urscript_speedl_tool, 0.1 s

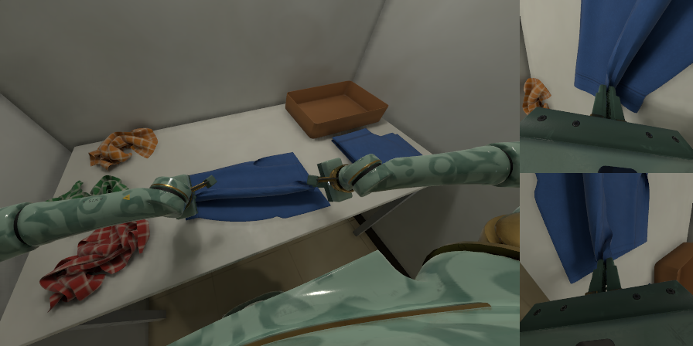R 184 464 328, -20 84 51, -28 -55 79, 4. L -222 487 292, -15 84 53, 25 55 -80, 4. Base. Head -20 52. Camera 548, 0 78 62, 100 0 0

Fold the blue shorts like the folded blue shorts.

speedl(in_tool([0.002, -0.094, 0.042, -0.32, 0.11, -0.16]), a=5) # right
rq_move(243) # right
speedl(in_tool([0.003, 0.047, 0.022, 0.35, 0.07, 0.05]), a=5) # left
rq_move(255) # left
set_base([0.000, 0.000, 0.00])
set_head([0.00, 0.00])
